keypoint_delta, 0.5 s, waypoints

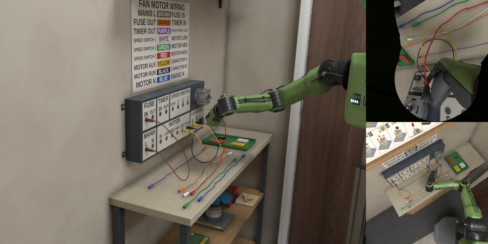R 149 406 1726, -16 -14 98, -22 97 10, 2, tips 18 34 106, 18 56 108, 6 45 62, -10 44 56. Base. Camera 647, 1 25 97, 100 -2 0

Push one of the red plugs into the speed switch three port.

R460449502444527489455519487t500504498i501496498m500499502r500499501 B500500500
